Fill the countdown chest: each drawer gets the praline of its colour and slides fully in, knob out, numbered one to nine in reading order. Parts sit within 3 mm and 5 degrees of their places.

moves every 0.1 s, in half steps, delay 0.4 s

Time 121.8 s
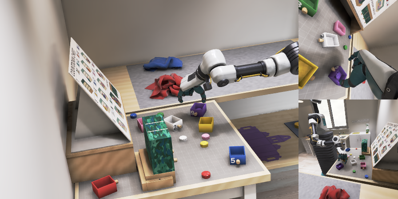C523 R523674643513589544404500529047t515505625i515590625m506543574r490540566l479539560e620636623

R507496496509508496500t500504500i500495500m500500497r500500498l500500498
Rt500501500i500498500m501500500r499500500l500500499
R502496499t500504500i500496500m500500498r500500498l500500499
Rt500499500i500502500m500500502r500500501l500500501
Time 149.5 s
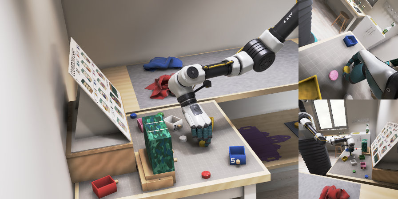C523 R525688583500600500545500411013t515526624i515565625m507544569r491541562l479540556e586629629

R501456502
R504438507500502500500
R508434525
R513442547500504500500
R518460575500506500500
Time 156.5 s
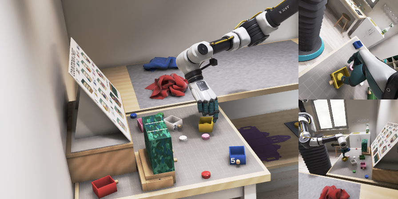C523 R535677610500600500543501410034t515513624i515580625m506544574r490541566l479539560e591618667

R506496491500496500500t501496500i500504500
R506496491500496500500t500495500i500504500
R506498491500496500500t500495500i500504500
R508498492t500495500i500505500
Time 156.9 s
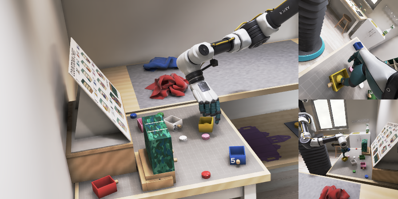C523 R536677608500600500545500411043t515508624i515587625m506544574r490541566l479539560e591619666

R508498492500498500500t500495500i500505500
R509498490500496500500t500495500i500505500
R507496489t500495500i500504500
R506496491500496500500t500495500i500504500
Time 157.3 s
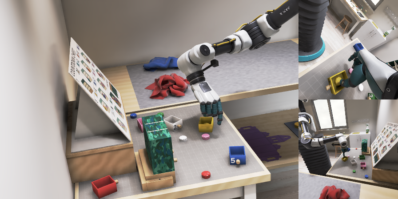C523 R537677606500600500547500412050t515502624i515591625m506544574r490541566l479539560e591621664

R506498491t500496500i500504500
R506498491500498500500t500495500i500505500
R506496491500498500500
R506496491500496500500t500496499i500504499
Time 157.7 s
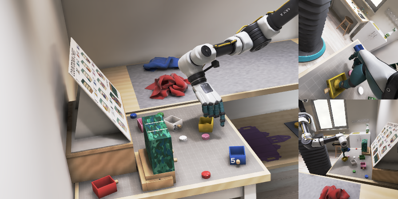C523 R538677605500600500549500413060t515496624i515597625m506544574r490541566l479539560e591622663

R506498493t500497499
R505498495
hold
hold
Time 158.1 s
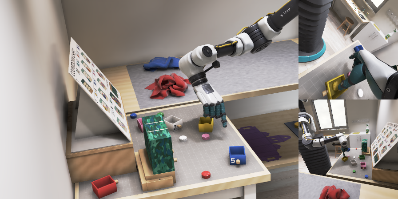C523 R539677603500600500551500414068t515490624i515602625m506544574r490541566l479539560e592623662

hold
hold
hold
hold
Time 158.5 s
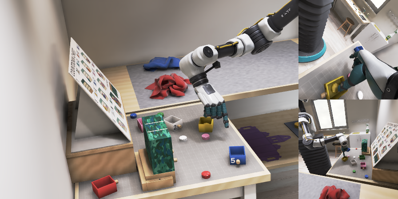C523 R540677602500600500552500414072t515488623i515605624m506544574r490541566l479539560e592623661

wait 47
R502506500
R502518500
R502528500
R502530499
R502524499
R502512499
R502504499
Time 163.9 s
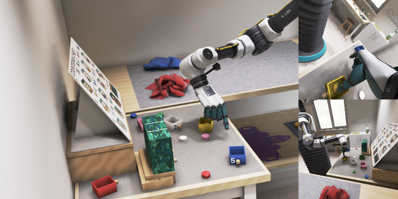C523 R540682603500600500552500414072t515488623i515605624m506544574r490541566l479539560e593625660

hold
R500498498
hold
R501498496
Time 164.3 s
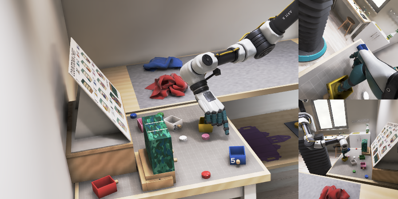C523 R540685602500600500552500414073t515487623i515605624m506544574r490541566l479539560e593627658

R501496496
R501496496t500501500
hold
R502486499
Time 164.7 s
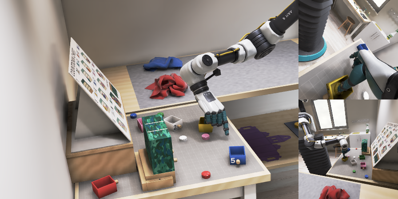C523 R539685602500600500552500414073t515487623i515605624m506544574r490541566l479539560e593627657

R502472499
R502462499
R502460499
R502472500
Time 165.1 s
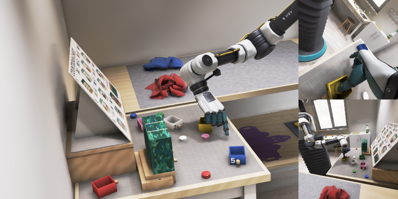C523 R539683602500600500552500414072t515488623i515605624m506544574r490541566l479539560e593627657

hold
hold
hold
R502496499
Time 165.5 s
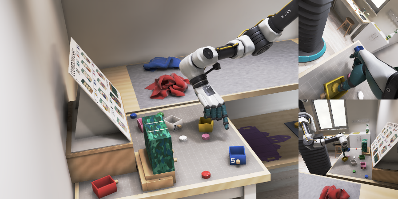C523 R539677602500600500552500415072t515488623i515605624m506544574r490541566l479539560e592624661

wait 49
R501496502499496504500i500499500
R500496506497492505500t499502501i500497501
R499494512494486509500
R498492516491480512500t500505501i500496501
R497492520490476516500t500504501i500497501
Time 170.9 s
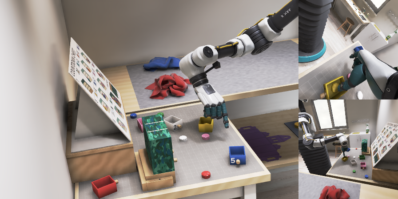C523 R539677602500600500552500415072t515488623i515605624m506544574r490541566l479539560e592624661

R497492522488474515500t500505501i500496501
R496492524486474515500t500505501i500494501m500500499r500500499l500500499
R498492524486474513500t500505500i500495500m500499500r500499500l501500500
R496492524486474513500t500501500i500499500l501500500
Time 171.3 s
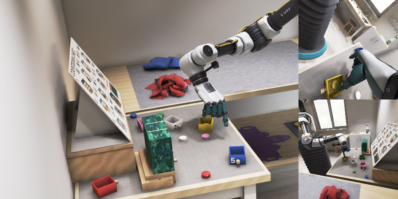C523 R538677605493600495561500421066t515492624i515601625m506544574r490541566l479539560e592620666

R496492524484474513500t500503500i500498500m500500499r500500499l500500499
R494492523484474513500t500503500i500497500m500500501r500501500l499500500
R496492524485474511500m500500499r500500499l500500499
R494492523483474510500m500500501r500500501l500500501
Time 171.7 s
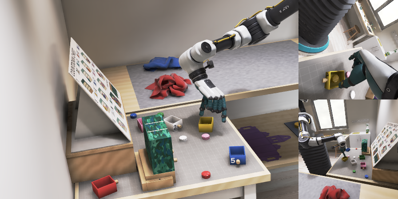C523 R537676609485597483575500434057t515498625i515595626m506544574r490540566l479539559e591615671

R494492523483474510500t500503500i500497500
R494492523482472508500
R496494524482472506500i500497500
R495494521482476506500t500503500i500497500
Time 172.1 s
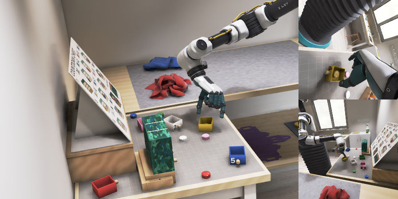C523 R536674614481593469586501449052t515501625i515592626m506543574r490540565l478539559e590610674

R495494519484478506500i500497500
R496494516488482505500i500497500
R499496510493488502500t500503500i500497500
Ri500497500
